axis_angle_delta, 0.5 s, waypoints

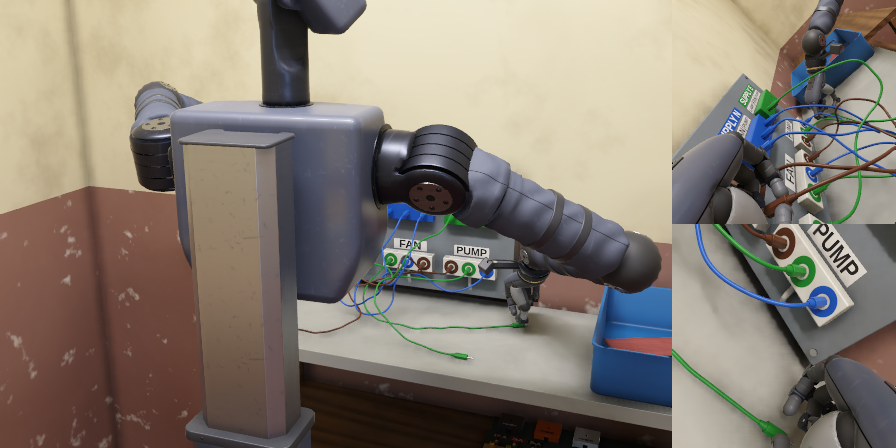R 550 -299 19, 6 -7 -100, 91 42 3, 8, tips 17 30 106, 18 64 108, 6 43 74, -10 40 66, -21 39 59. L 598 109 200, 14 -35 -93, -3 94 -35, 0, tips 17 -36 105, 19 -55 108, 7 -45 62, -10 -42 56, -22 -42 51. Base. Camera -971 -456 673, 90 34 -28, 35 -94 -2

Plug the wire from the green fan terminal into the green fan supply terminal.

right position: 0.1 0.1 -2.6; rotation: 0.05 0.01 1.00 1.6; gripper: 0.9; thumb: 0.0 0.0 0.0; index: 0.0 0.1 0.0; middle: 0.0 0.0 0.0; ring: 0.0 0.0 0.0; little: 0.0 0.0 0.0
left position: 2.0 -0.1 0.3; rotation: 0.08 -0.95 0.29 1.8; thumb: 0.4 -2.2 -1.4; index: 0.6 2.3 -1.8; middle: 0.0 0.0 0.0; ring: 0.0 0.0 0.0; little: 0.1 0.1 0.0
base: 0.0 0.0 0.0
